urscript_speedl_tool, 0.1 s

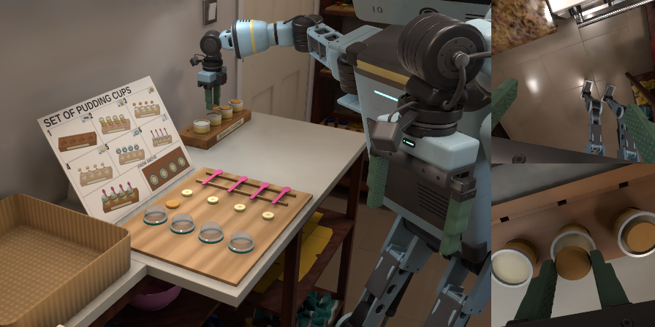R -97 587 1699, 1 100 2, 48 -2 88, 36. L 209 335 557, 0 100 0, -51 0 86, 110. Base. Camera 1560, 1 43 90, 100 -2 0

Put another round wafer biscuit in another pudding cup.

speedl(in_tool([-0.007, 0.002, 0.078, 0.00, 0.00, 0.00]), a=5) # right
rq_move(183) # right
speedl(in_tool([0.000, 0.000, 0.000, 0.00, 0.00, 0.00]), a=5) # left
rq_move(0) # left
set_base([0.000, 0.000, 0.00])
